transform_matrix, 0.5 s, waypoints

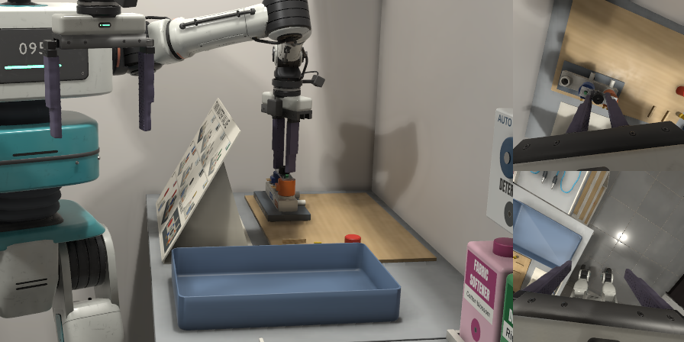R 440 23 332, 0 0 -100, 0 -100 0, 128. L 24 608 123, 0 0 -100, 99 14 0, 33. Base. Camera 1617 -382 566, -84 48 -24, 49 87 2
right matrix: 1.000 -0.001 -0.001 0.440 -0.001 -1.000 0.001 0.023 -0.001 -0.001 -1.000 0.332; gripper: 0.128
left matrix: -0.140 0.990 -0.002 0.024 0.990 0.140 -0.004 0.608 -0.003 -0.003 -1.000 0.123; gripper: 0.033
base: 0.000 0.000 0.000

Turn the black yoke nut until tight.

left matrix: -0.609 0.793 -0.001 0.024 0.793 0.609 -0.004 0.608 -0.003 -0.004 -1.000 0.123; gripper: 0.000
